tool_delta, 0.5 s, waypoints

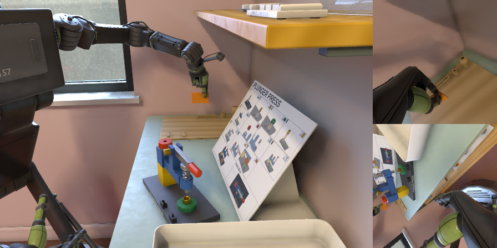R -269 402 497, 6 -17 98, 44 89 13, 96, tips 15 -12 123, 21 106 124, 4 106 125, -13 107 122, -28 104 102. L 69 346 1212, 10 100 2, -17 4 -98, 0, tips 16 -41 124, 17 -54 125, 7 -45 63, -10 -42 56, -22 -42 51. Base. Camera 504, -1 37 93, 100 3 0

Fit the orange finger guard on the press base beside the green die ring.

R500500500500500500500 L483685426497501529501t502490496i501509497m500500500r500500500l501500500
